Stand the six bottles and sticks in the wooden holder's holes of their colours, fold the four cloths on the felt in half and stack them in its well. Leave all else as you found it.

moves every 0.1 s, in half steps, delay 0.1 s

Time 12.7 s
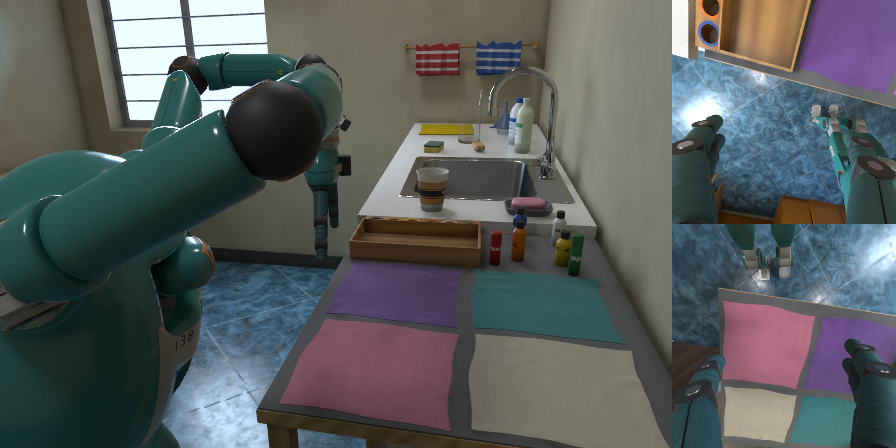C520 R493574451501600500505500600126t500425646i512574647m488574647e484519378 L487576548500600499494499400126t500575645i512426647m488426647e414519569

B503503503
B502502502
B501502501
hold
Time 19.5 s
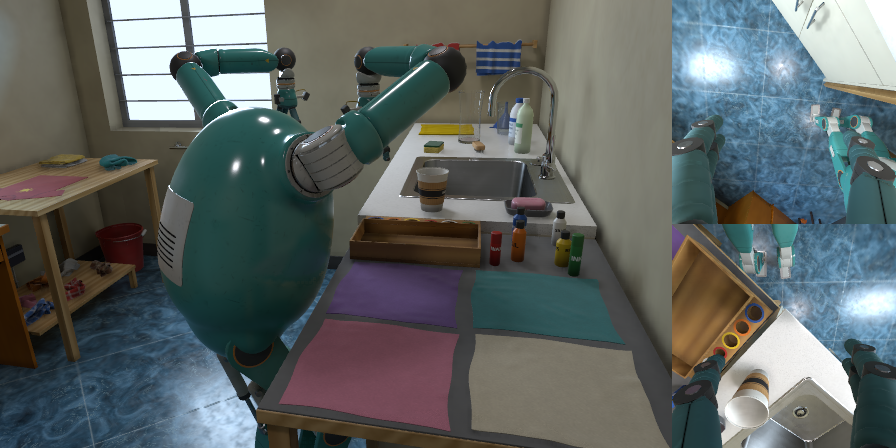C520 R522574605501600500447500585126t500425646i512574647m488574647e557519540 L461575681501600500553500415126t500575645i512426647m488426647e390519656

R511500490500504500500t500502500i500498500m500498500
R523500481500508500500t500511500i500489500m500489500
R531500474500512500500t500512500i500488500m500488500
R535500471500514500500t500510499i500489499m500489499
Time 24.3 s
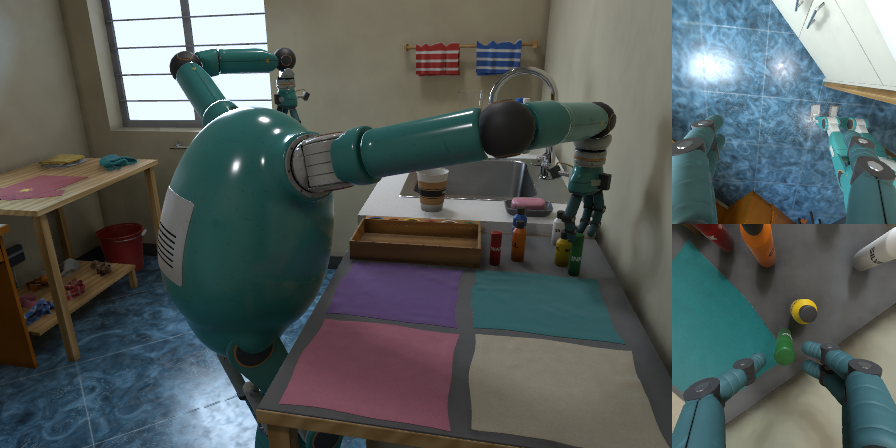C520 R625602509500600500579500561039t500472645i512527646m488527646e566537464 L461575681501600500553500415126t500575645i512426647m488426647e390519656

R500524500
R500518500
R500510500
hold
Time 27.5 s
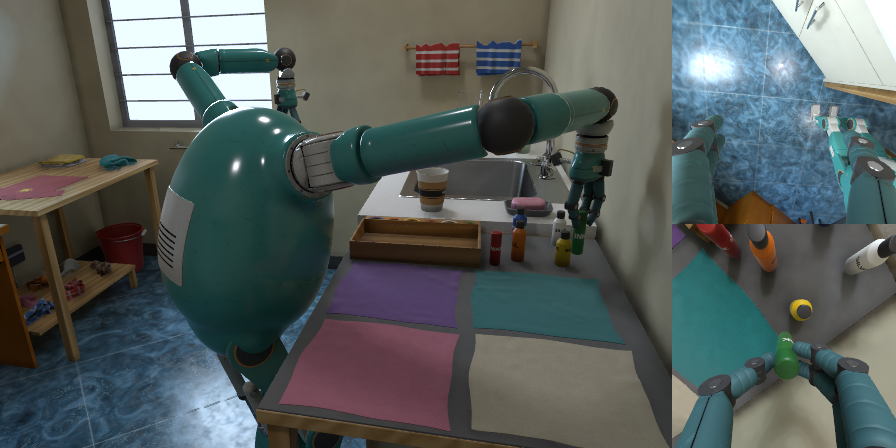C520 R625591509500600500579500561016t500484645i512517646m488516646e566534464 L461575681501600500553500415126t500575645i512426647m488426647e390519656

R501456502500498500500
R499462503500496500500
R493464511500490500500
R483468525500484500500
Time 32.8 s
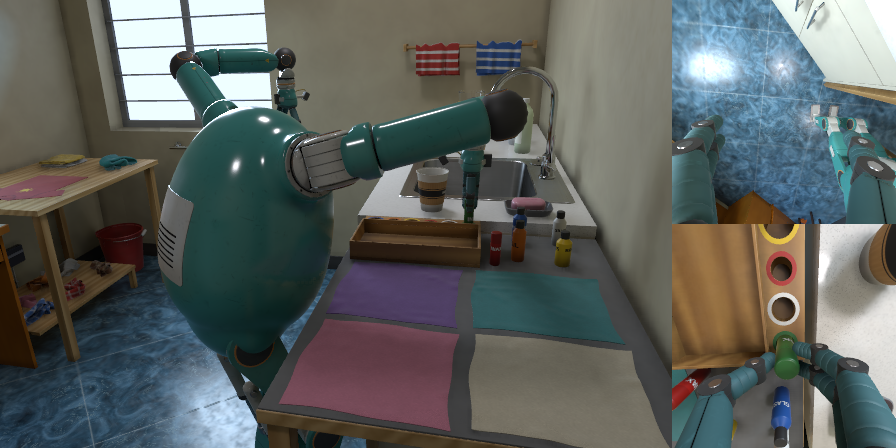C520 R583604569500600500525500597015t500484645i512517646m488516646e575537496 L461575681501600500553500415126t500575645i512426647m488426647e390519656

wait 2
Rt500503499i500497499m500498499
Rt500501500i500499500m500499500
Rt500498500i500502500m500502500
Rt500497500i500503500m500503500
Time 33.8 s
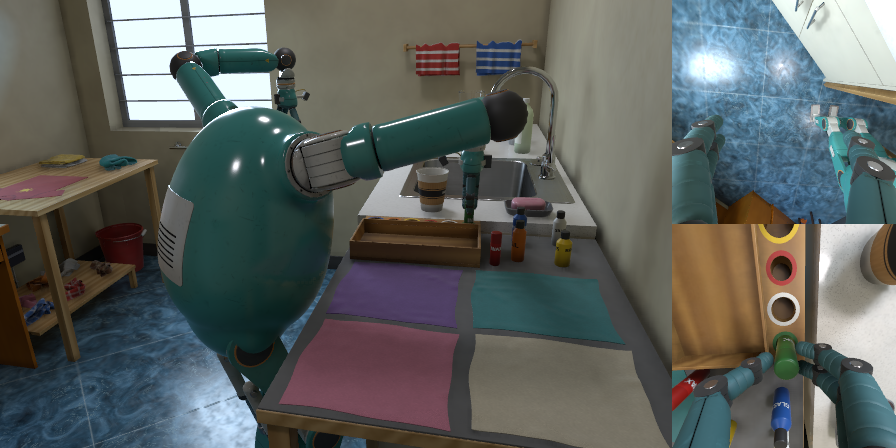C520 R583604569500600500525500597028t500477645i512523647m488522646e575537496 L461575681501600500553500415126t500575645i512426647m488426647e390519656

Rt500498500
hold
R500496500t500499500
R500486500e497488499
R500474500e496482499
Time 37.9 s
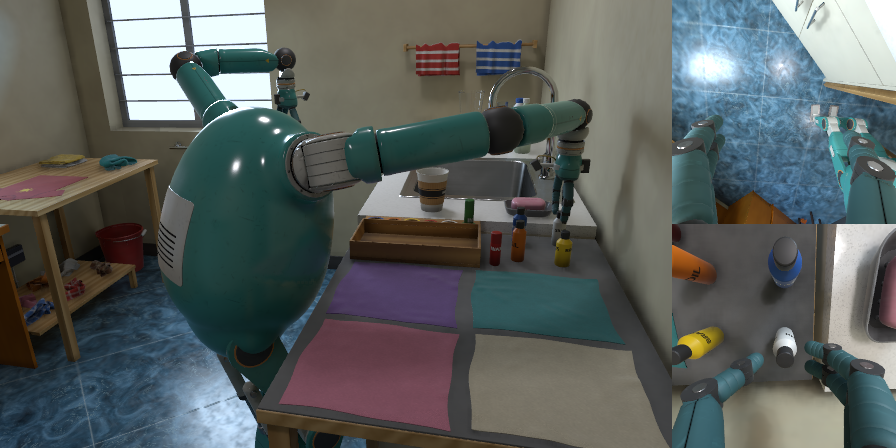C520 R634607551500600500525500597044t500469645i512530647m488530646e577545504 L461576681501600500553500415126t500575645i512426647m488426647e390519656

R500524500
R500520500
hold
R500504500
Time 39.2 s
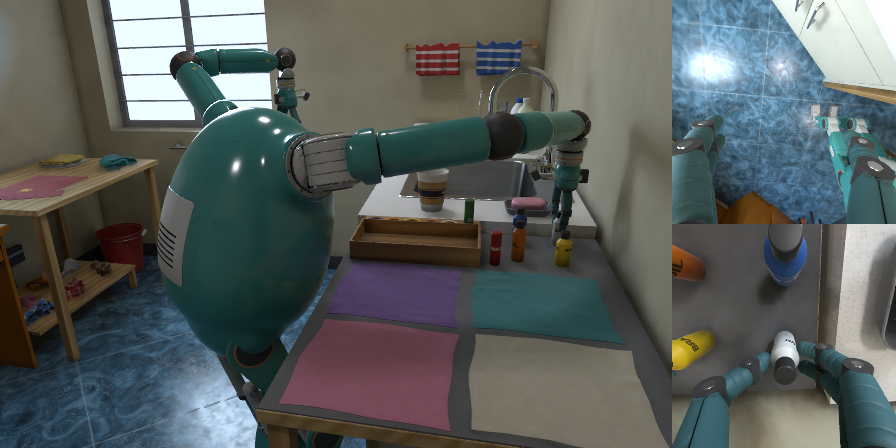C520 R634611551500600500525500597026t500479646i512521647m488522646e577548504 L461575681501600500553500415126t500575645i512426647m488426647e390519656

Rt500499500m500496501
Rm500496501
Ri500500499m500496500
Rm500494500
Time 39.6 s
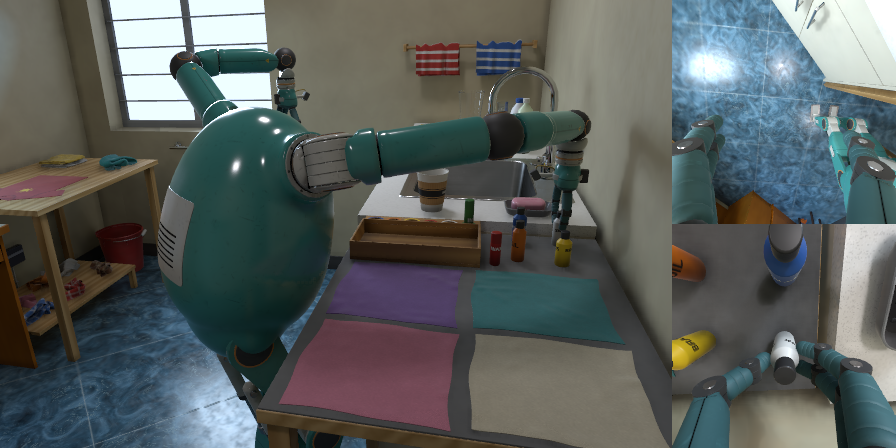C520 R634611551500600500525500597024t500478646i512521647m488518647e577548504 L461575681501600500553500415126t500575645i512426647m488426647e390519656

Rm500497500
Rt500504499i500497500m500497499
Rt500507498i500496499m500497498
Ri500496499
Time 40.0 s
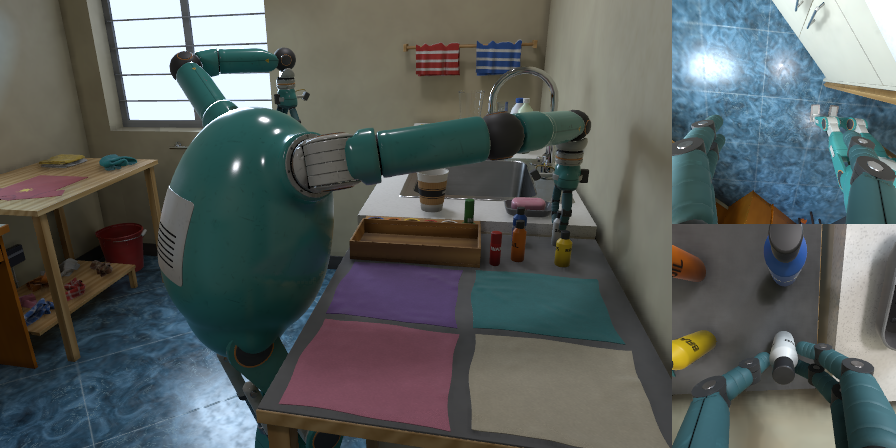C520 R634611551500600500525500597023t500478646i512520646m488516647e577548504 L461575681501600500553500415126t500575645i512426647m488426647e390519656

Rt500507498i500496499m500496498
Rt500507498i500495499m500495498
Ri500494499m500494498
Rt500507497
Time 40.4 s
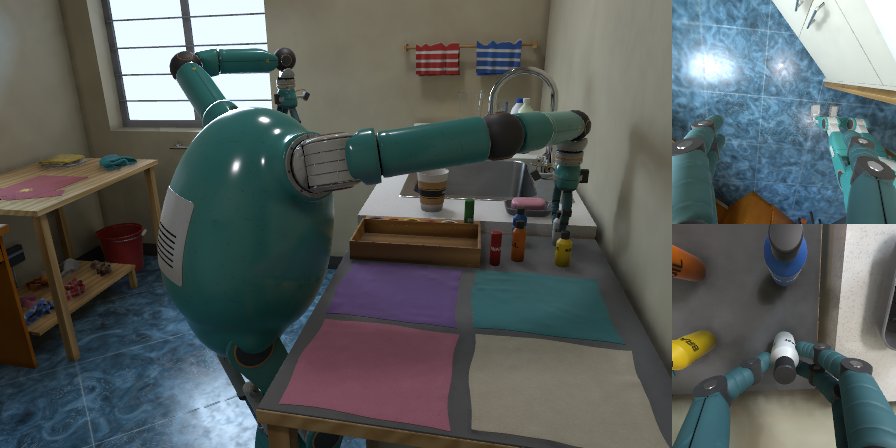C520 R634611551500600500525500597021t500479645i512520646m488516646e577548504 L461575681501600500553500415126t500575645i512426647m488426647e390519656

R500498500
R500488500
R500474500
R500464500
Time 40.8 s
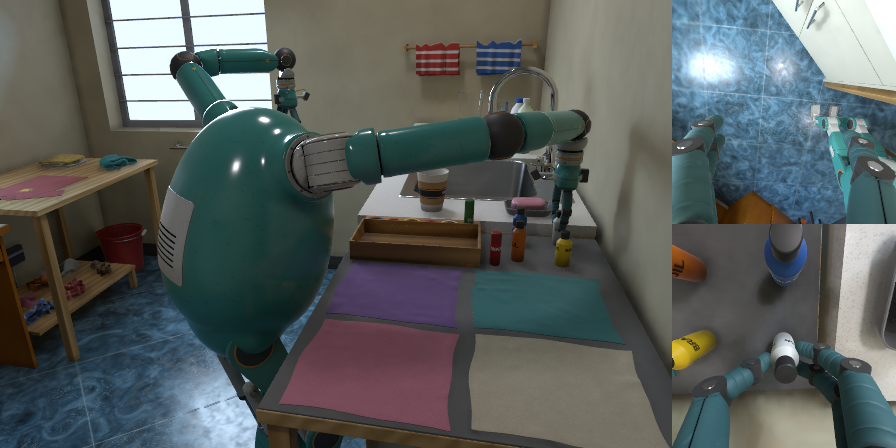C520 R634609551500600500525500597021t500479645i512520647m488516646e577546504 L461575681501600500553500415126t500575645i512426647m488426647e390519656

R500460500
R500460500
R500460500
R495460498t500508498i500493498m500493498
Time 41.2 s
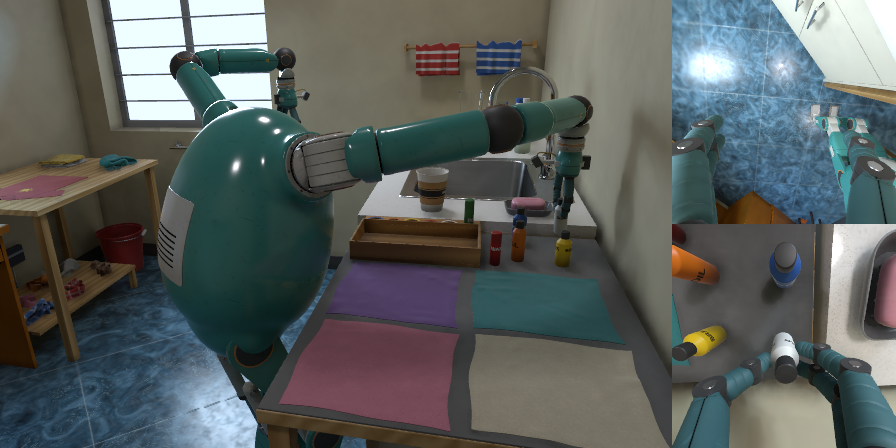C520 R634601551500600500526500597021t500479645i512520647m488516646e576543504 L461575681501600500553500415126t500575645i512426647m488426647e390519656

R487462494t500509497i500492497
R471464484t500510497i500491497m500492497
R454466476e491464437
R441472476
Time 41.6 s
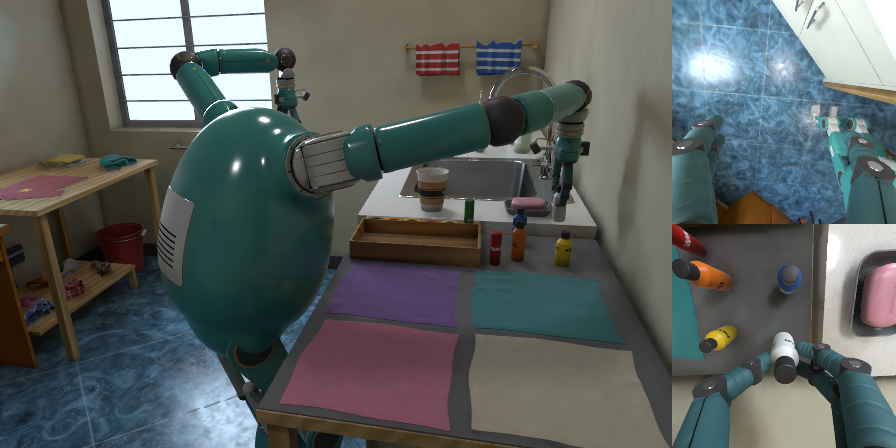C520 R630592548500600500525500597021t500479645i512519646m488515646e575537496 L461575681501600500553499415126t500575645i512426647m488426647e390519656

R437478482
R436488492
R437492502
R435494508t500509497i500493497m500494498
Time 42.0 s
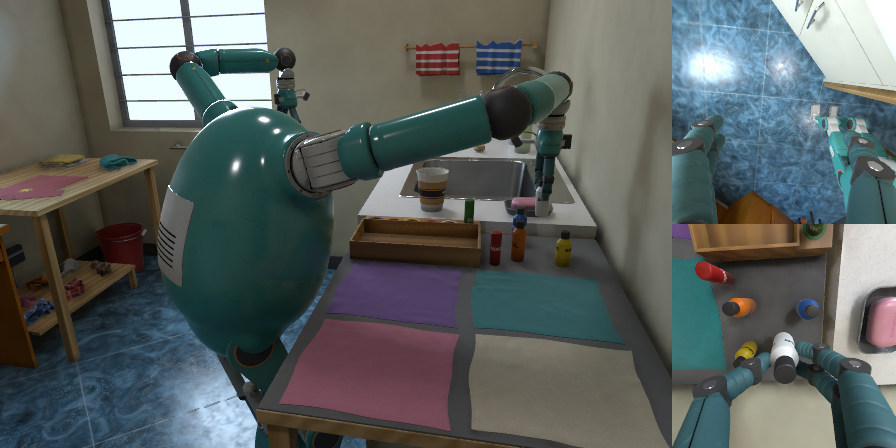C520 R616588545501600500525500597021t500479645i512519646m488515646e572533484 L461575681501600500553499415126t500575645i512426647m488426647e390519656

R430496511t500507498i500493498m500495499
R428498512i500494498
R427498515
R428496518t500508498i500493498m500494498e494486496
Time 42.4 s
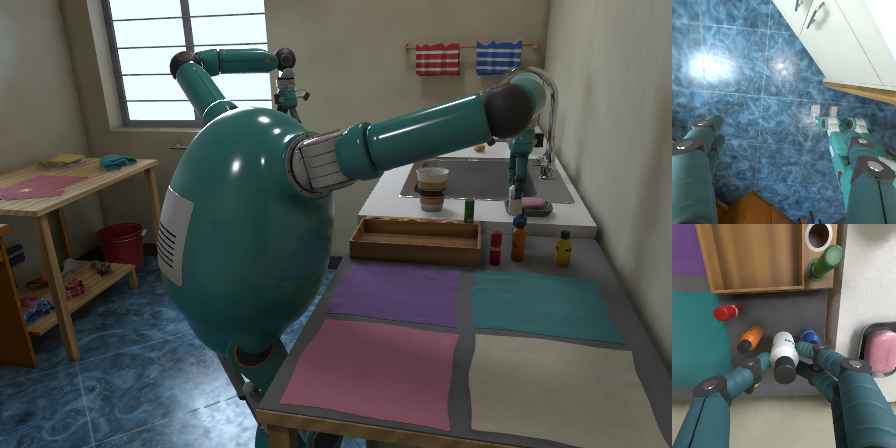C520 R601588548501600500526500597021t500479645i512519646m488515647e571531479 L461575681501600500553499415126t500575645i512426647m488426647e390519656

R431498520e495486498
R429502522e497488503
R431506526
R433506532501500502500
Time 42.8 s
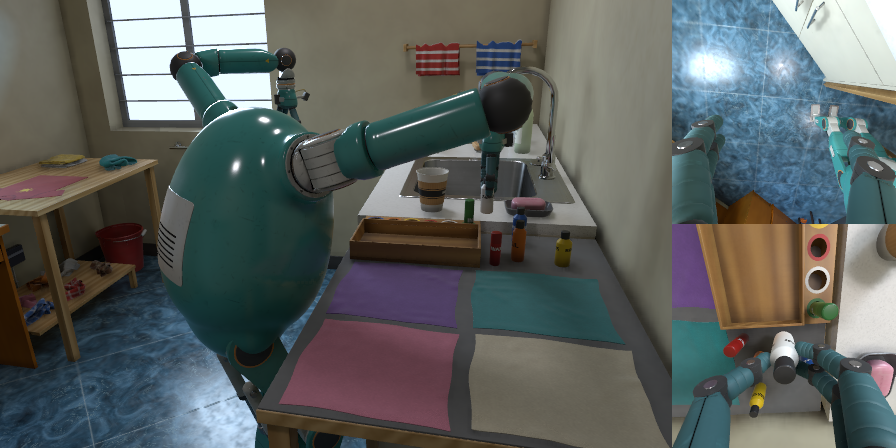C520 R585588553501600500525500597021t500479645i512519646m488515647e570529480 L461575681501600500553499415126t500575645i512426647m488426647e390519656

R438512534
R448512535
R461512535
R475514538
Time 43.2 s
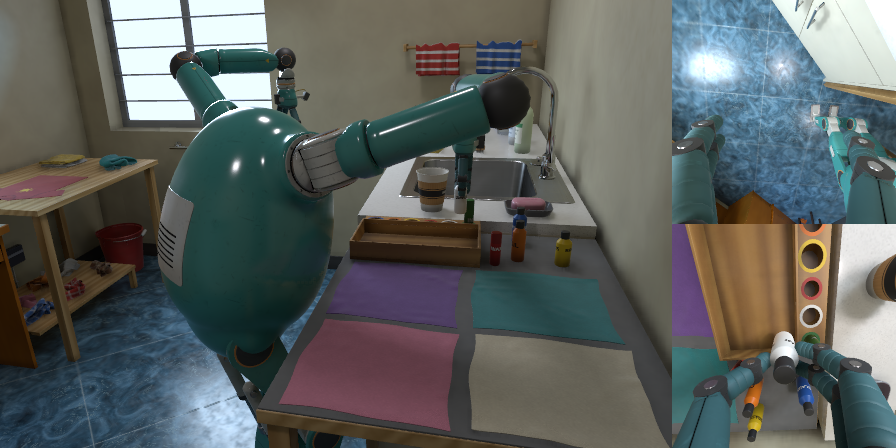C520 R572590560501600500526500597021t500479645i512519646m488515647e572529487 L461575681501600500553500415126t500575645i512426647m488426647e390519656

R489514542
R499514547
R503518546
R504522530e503504533
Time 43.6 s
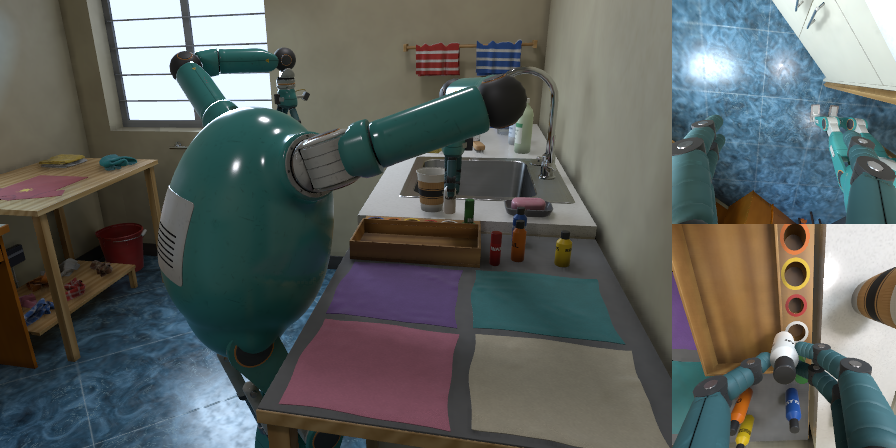C520 R570593570500600500525500597021t500479645i512519646m488515647e573531497 L461575681501600500553500415126t500575645i512426647m488426647e390519656

R502524512
R501524502
R500524500
R500516500
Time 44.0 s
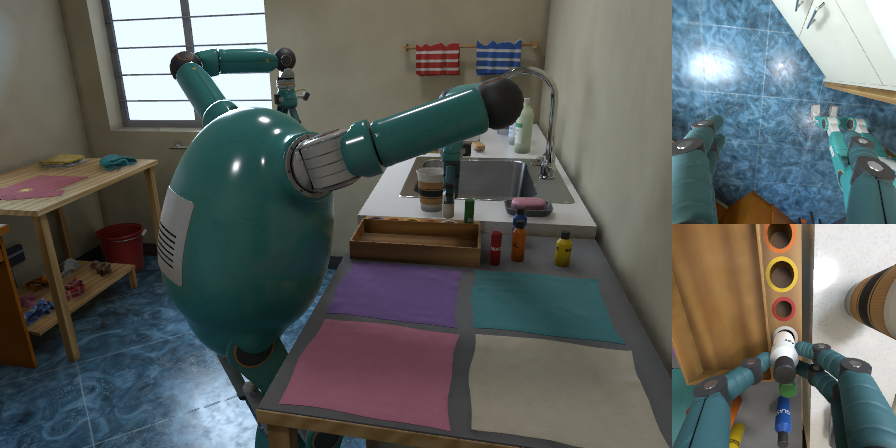C520 R571599573500600500526500597021t500479645i512519646m488515647e574532499 L461575681501600500553500415126t500575645i512426647m488426647e390519656

hold
hold
hold
R503502501
R505504502
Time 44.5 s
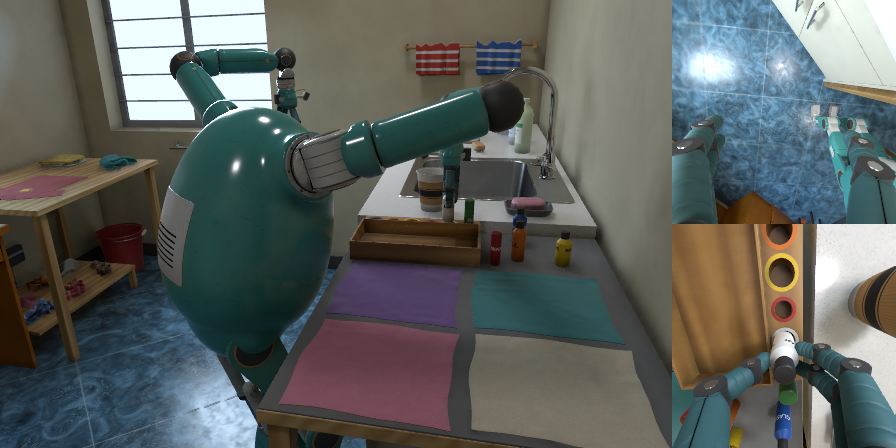C520 R571600573500600500525500597021t500479645i512519646m488515647e574533499 L461575681501600500553500415126t500575645i512426647m488426647e390519656

R504506501
R502506499
R500510500
R500512500
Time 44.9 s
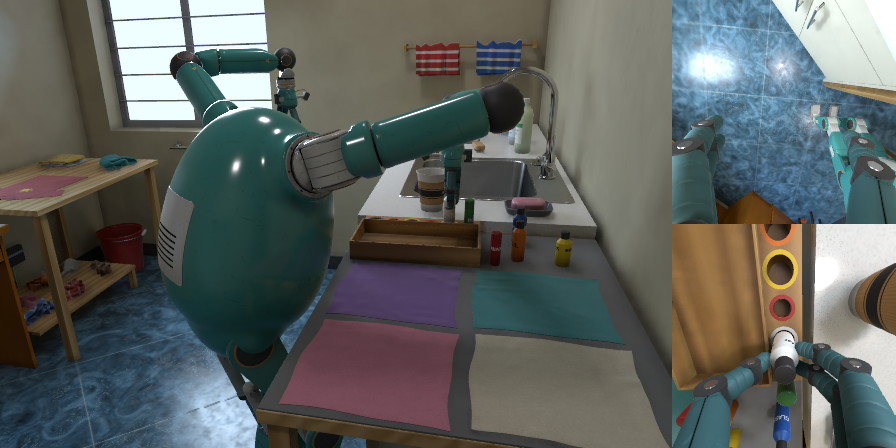C520 R572602573500600500525500597021t500479645i512519646m488515647e574534499 L461575681501600500553500415126t500575645i512426647m488426647e390519656

R500514500t500507498m500495498
R500514500
R500516500
R500516500
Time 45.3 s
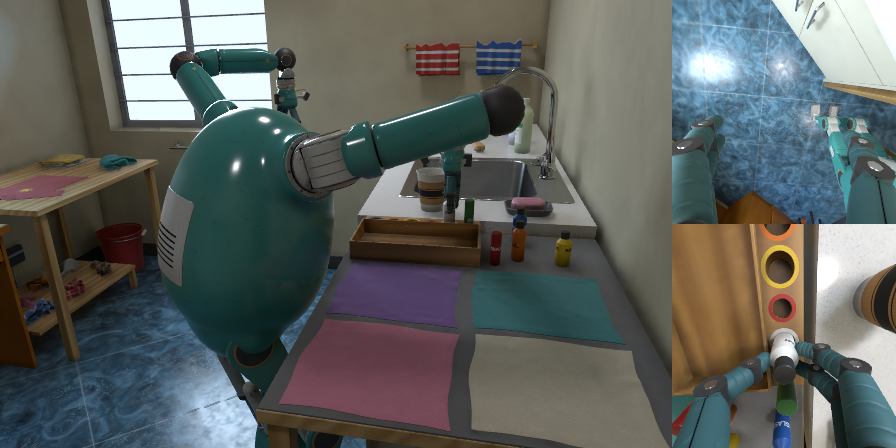C520 R572605573500600500526500597021t500479646i512519646m488515647e575535500 L461575681501600500553500415126t500575645i512426647m488426647e390519656

R500514500
R499512498
R499510498
R500508500
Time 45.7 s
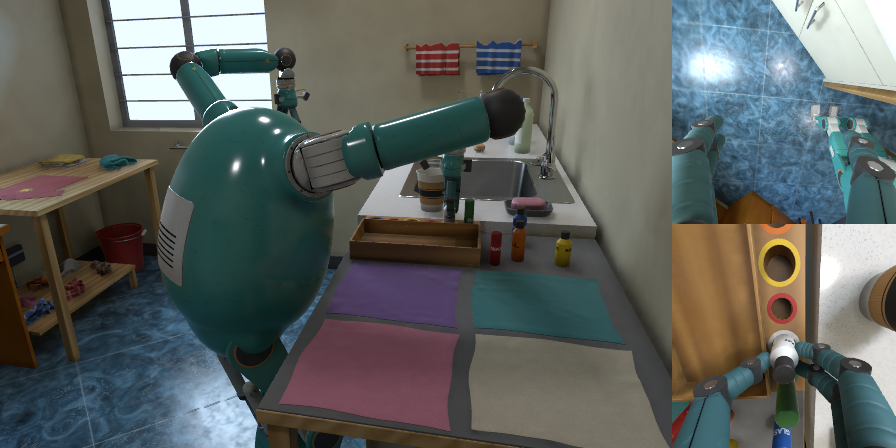C520 R572608573500600500526500597021t500479646i512519646m488515647e575537500 L461575681501600500553500415126t500575645i512426647m488426647e390519656

hold
hold
hold
Rt500504499i500497499m500498499
Rt500499500i500499500m500499500
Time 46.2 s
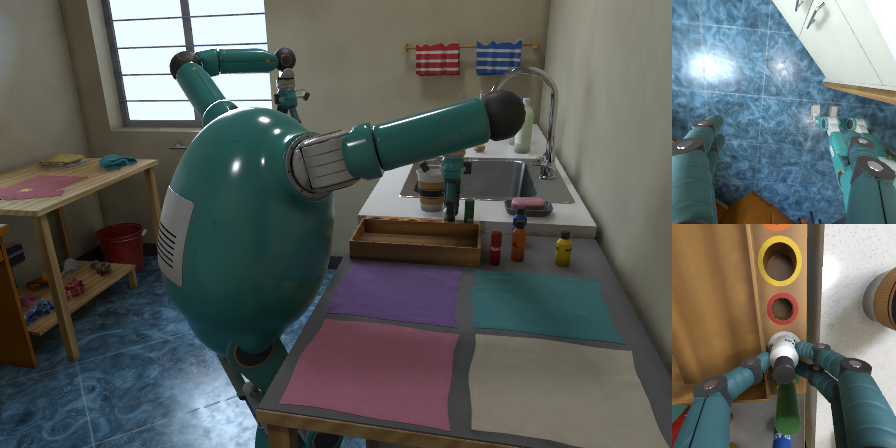C520 R572609573500600500526500597021t500479646i512519646m488515647e575537500 L461575681501600500553500415126t500575645i512426647m488426647e390519656

Rt500498500i500502500m500501500
Rt500497500i500503500m500503500
Rt500497500i500504500m500504500
Rt500493500i500508500m500511500
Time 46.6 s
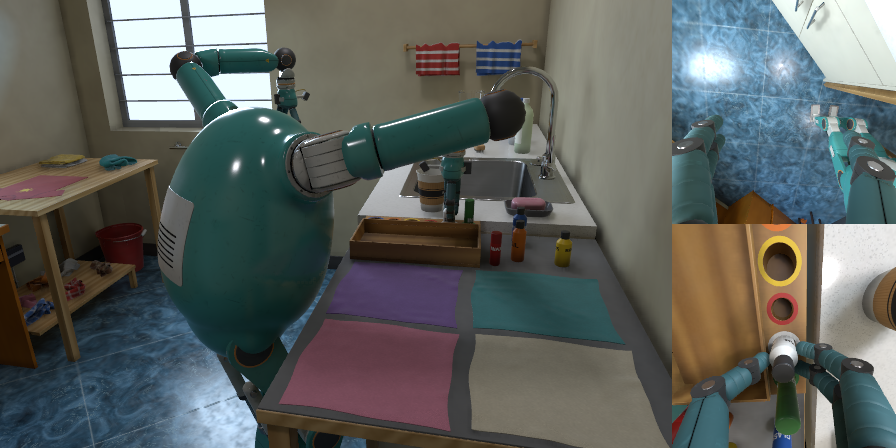C520 R572609573500600500525500597027t500476646i512522646m488518647e575537500 L461575681501600500553500415126t500575645i512426647m488426647e390519656

Rt500495500i500506500m500510500
hold
hold
hold
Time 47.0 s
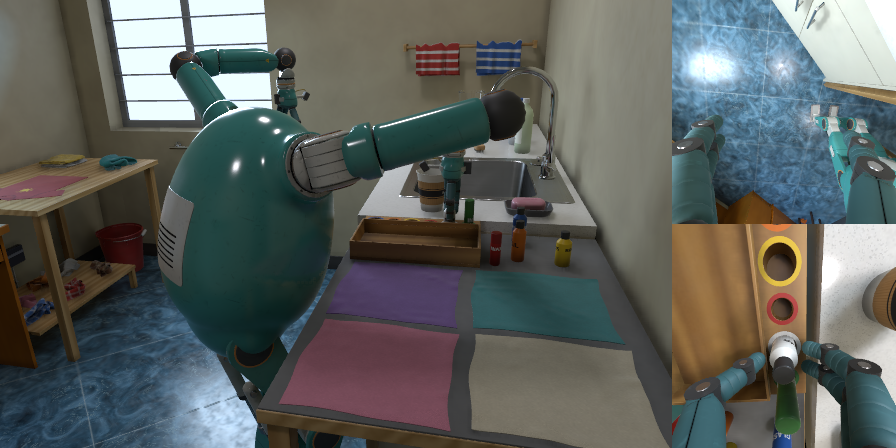C520 R572609573500600500525500597040t500471646i512528646m488528647e575537500 L461575681501600500553500415126t500575645i512426647m488426647e390519656

R500496500
R500486500
R500472500
R500464500
R500462500
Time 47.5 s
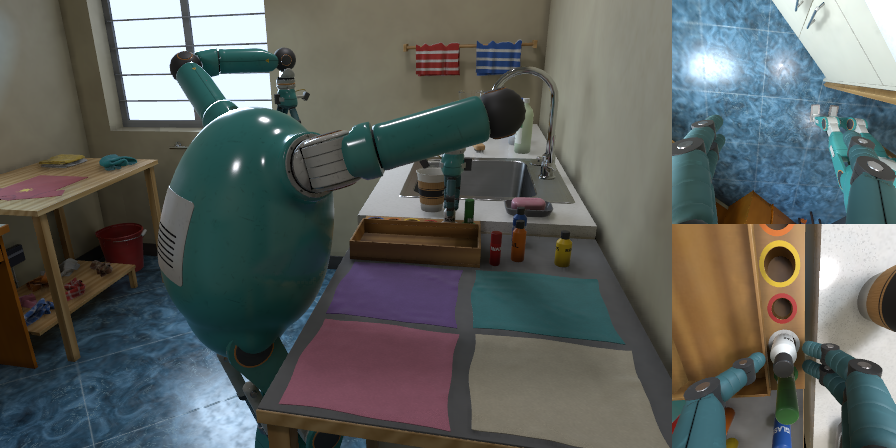C520 R572604573500600500525500597040t500471646i512528646m488528647e574535499 L461575681501600500553500415126t500575645i512426647m488426647e390519656

R500460500e494478500
R500462500e493476498
R500470500
R500480500
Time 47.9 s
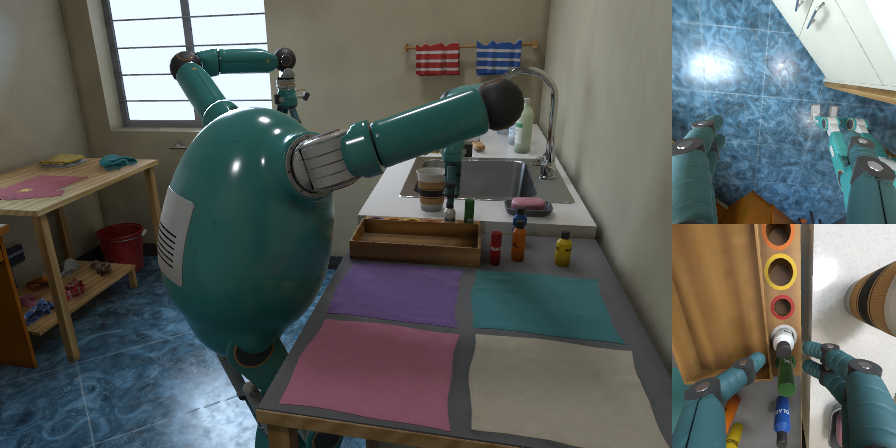C520 R571596573500600500526500597040t500471646i512528646m488528647e573530499 L461575681501600500553500415126t500575645i512426647m488426647e390519656

hold
R500498500
hold
hold
R503498484t500501500i500499500m500499500
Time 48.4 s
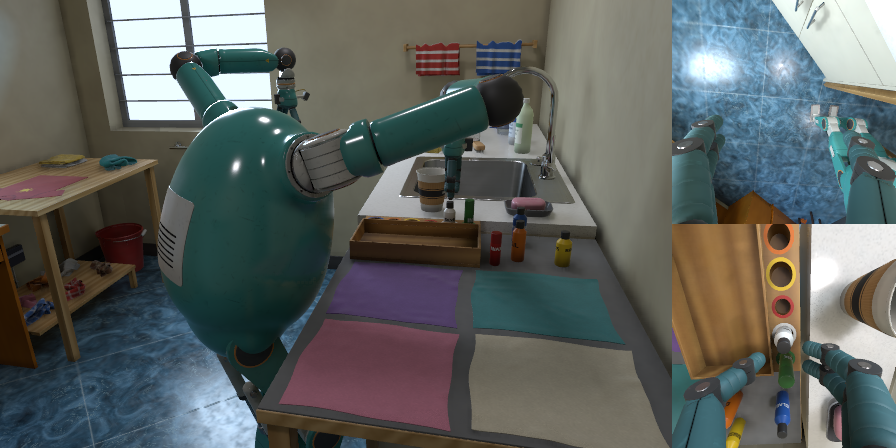C520 R571594573500600500526500597040t500471646i512528646m488528647e573530499 L461575681501600500553500415126t500575645i512426647m488426647e390519656

R507496466500498500500
R513496451
R513498440500496500500
R517498433
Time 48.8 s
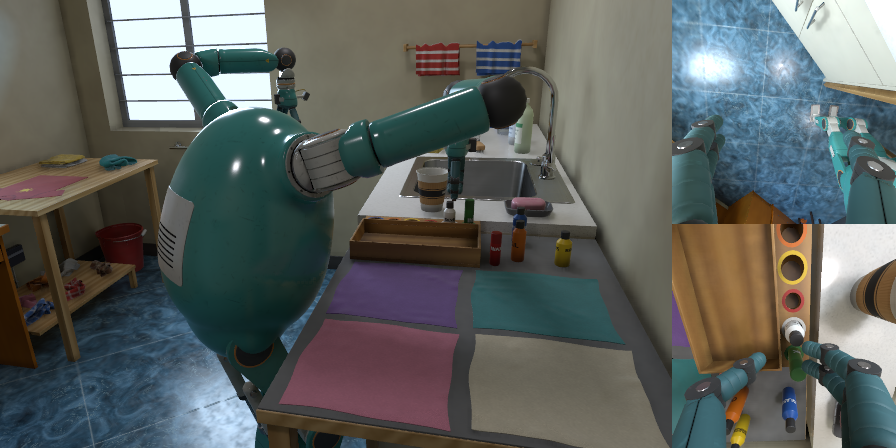C520 R573593565500600501524499597039t500471646i512527646m488527647e572530488 L461575681501600500553499415126t500575645i512426647m488426647e390519656

R521498427498496501500
R525500424498496501500
R526502423500496500500e478502429
R529506424500496500500e475500433
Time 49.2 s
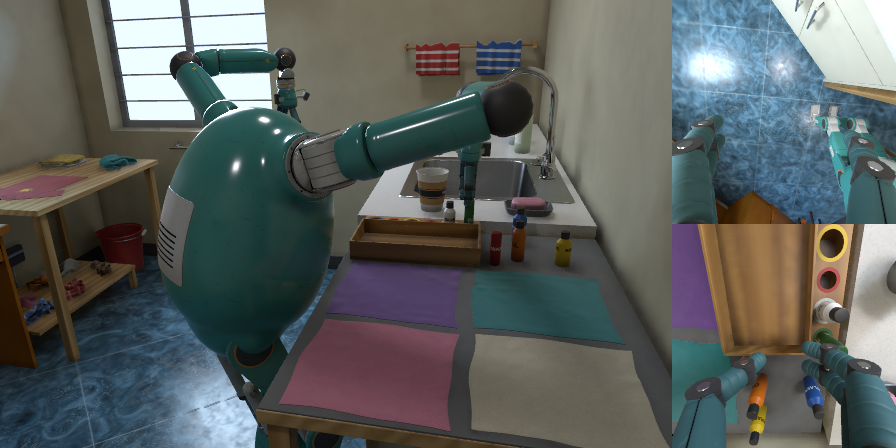C520 R578593548500600500521500598038t500471646i512527646m488527647e568531473 L461575681501600500553499415126t500575645i512426647m488426647e390519656

R528510429500496500500e475504439
R529514435500496500500e476506449
R527514442
R524510454500498500500
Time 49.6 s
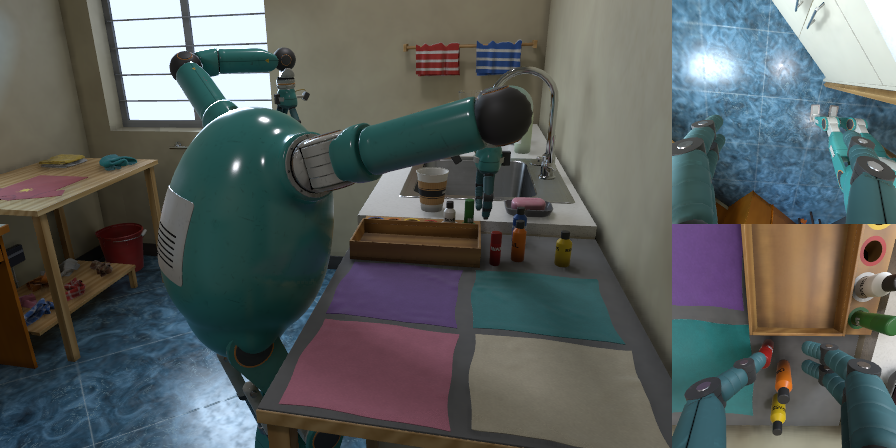C520 R584596533500600500518500598038t500471646i512527646m488527647e563532461 L461576681501600500553499415126t500575645i512426647m488426647e391519656

R518508466500498500500
R511506482
hold
R500500500
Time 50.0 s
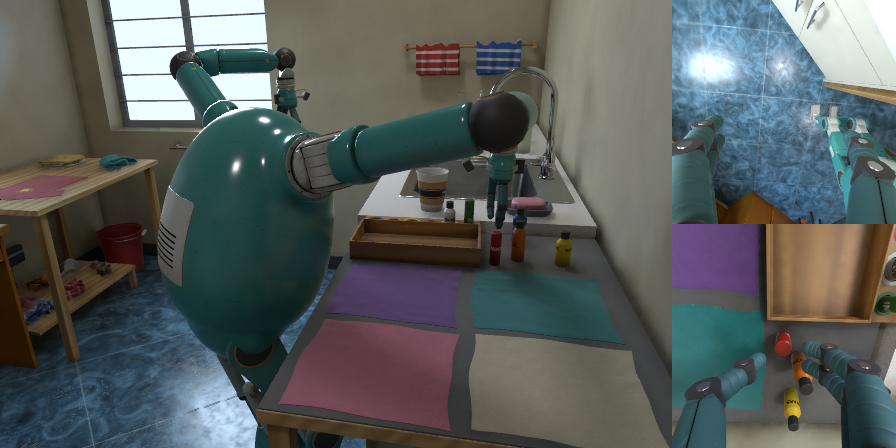C520 R587597527500600501517499598038t500471646i512527646m488527647e561533457 L461575681501600500553500415126t500575645i512426647m488426647e390519656

hold
R500502500
R499508498
R499518496
R499526496
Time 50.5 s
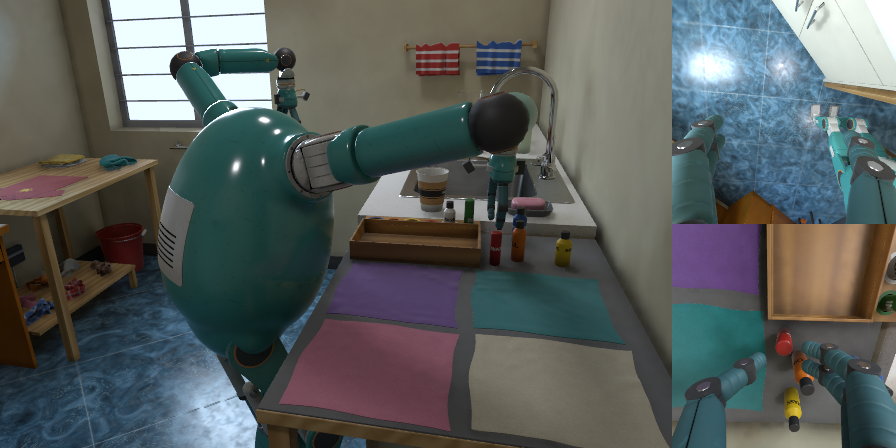C520 R587599527500600500517500598038t500471646i512527646m488527647e561533457 L461575681501600500553500415126t500575645i512426647m488426647e390519656

R499532498
R498536501
R498534501
R500530500
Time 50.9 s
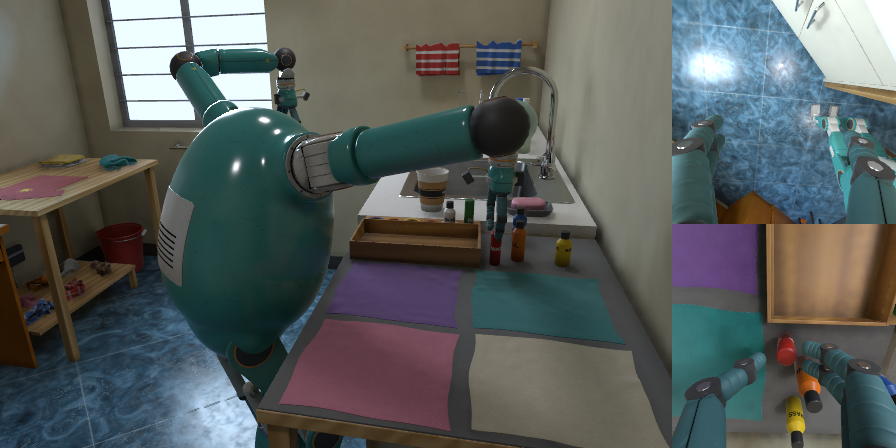C520 R587606526500600500517500599038t500471646i512527646m488527647e562535457 L461575681501600500553500415126t500575645i512426647m488426647e391519656

R500522500
R500512500
hold
hold
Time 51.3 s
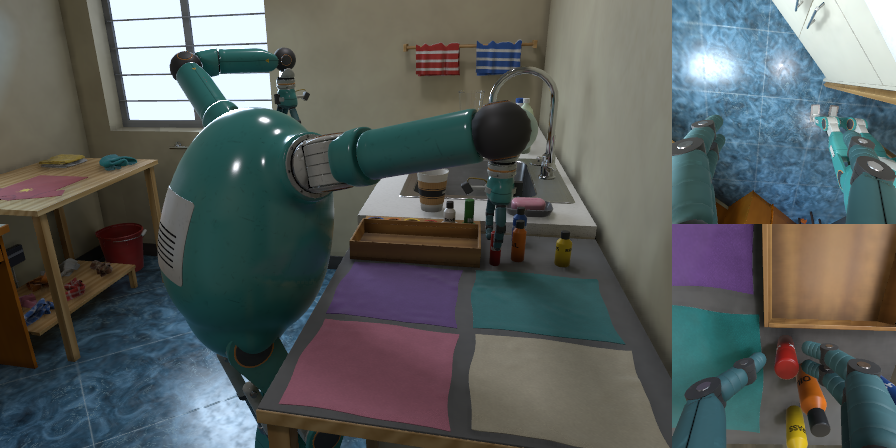C520 R587610526500600500517500598038t500471646i512527646m488527647e563536458 L461575681501600500553500415126t500575645i512426647m488426647e390519656

Rt500505500i500496500m500495500
Rt500506500i500495500
Rt500506500m500495500
Rt500506500i500495500m500495500
Rt500506500i500495500m500495500
